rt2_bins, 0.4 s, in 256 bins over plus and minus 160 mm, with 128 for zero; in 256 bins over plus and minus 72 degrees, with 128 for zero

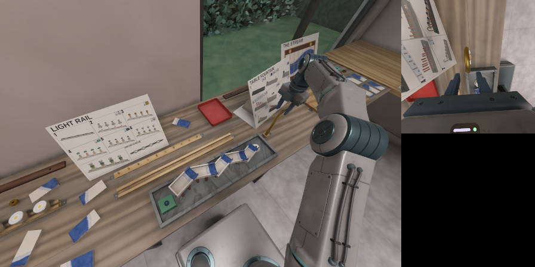R 562 454 212, -4 0 -100, 1 -100 0, 38. Base. Head 60 54. Camera -41 213 718, 29 51 -81, 87 -50 0

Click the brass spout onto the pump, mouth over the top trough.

0 126 128 94 128 128 128 167 128 128 128 128 128
